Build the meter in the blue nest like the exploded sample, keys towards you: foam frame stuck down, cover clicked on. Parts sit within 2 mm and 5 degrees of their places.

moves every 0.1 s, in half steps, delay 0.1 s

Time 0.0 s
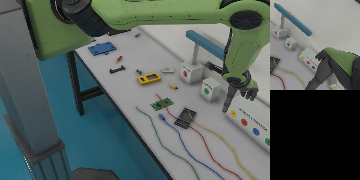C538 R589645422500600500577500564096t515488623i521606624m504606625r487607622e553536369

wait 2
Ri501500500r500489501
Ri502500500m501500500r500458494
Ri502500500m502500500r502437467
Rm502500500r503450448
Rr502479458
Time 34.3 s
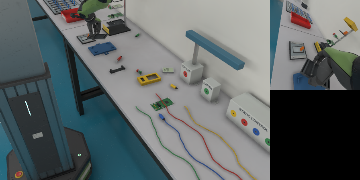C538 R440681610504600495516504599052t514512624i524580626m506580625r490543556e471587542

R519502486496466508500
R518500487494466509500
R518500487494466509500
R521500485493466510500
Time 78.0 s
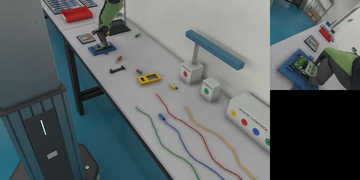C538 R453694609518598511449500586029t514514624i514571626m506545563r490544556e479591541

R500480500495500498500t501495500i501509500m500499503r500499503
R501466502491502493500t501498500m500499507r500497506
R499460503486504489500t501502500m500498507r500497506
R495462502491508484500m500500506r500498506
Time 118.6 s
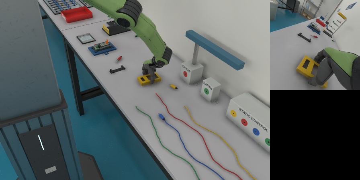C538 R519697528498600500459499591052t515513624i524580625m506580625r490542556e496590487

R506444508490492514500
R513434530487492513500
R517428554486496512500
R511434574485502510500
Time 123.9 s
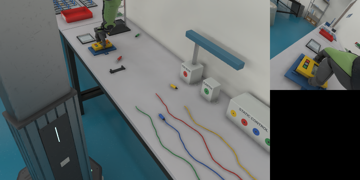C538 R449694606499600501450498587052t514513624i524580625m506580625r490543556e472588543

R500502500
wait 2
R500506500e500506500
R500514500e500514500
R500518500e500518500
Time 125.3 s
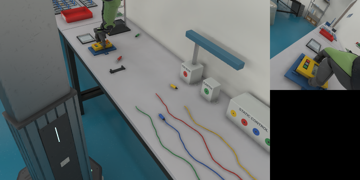C538 R449694607500600501450500587053t514511624i524579625m506579624r490543556e472589544

R502500498t500498500i500503500m500503500
R502486498494500499500t500497500i500504500m500504500
R500472498489498498500t500493500i500509500m500508500r500499502
R498464500484494501500t500495500r500498506
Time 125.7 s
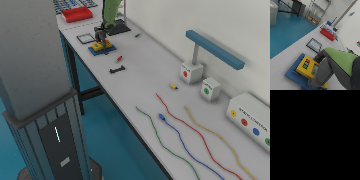C538 R449693606500600497449503586060t514507624i524583625m506583624r490543556e472584548

R498460502478492504500t501498500r500497507
R501456504475490511500m500502501r500498506
R501454504477488516500r500499504
R503452504479486520500
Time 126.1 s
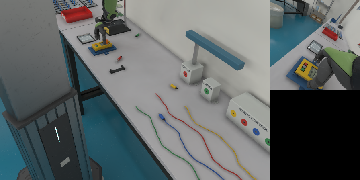C538 R449684606496598482443513581070t515504624i524589625m506589625r490540564e468574556

R502448502482486522500r500500502
R503440506479486520500
R501436508479488516500
R501456504485492509500
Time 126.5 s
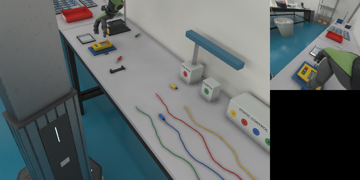C538 R449672607485593467433515573070t515504624i524589625m506589625r490540566e465571561

hold
hold
hold
hold
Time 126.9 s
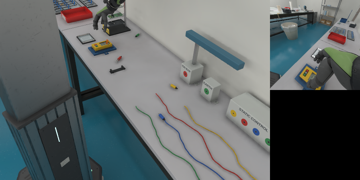C538 R449669607483591462431517571070t515504624i524589625m506589625r490540566e464570561

hold
hold
hold
hold
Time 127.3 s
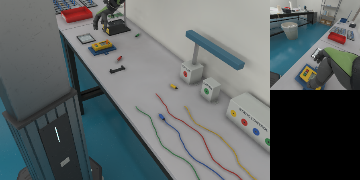C538 R449669607483591462431517571070t515504624i524589625m506589625r490540566e464570561

hold
hold
hold
hold
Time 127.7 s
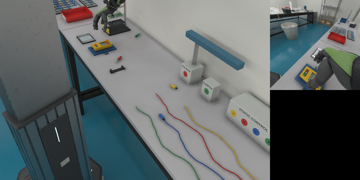C538 R449669607483591462431517571070t515504624i524589625m506589625r490540566e464570561

hold
hold
hold
hold
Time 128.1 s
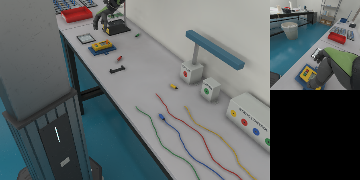C538 R449669607483591462431517571070t515504624i524589625m506589625r490540566e464570561

done
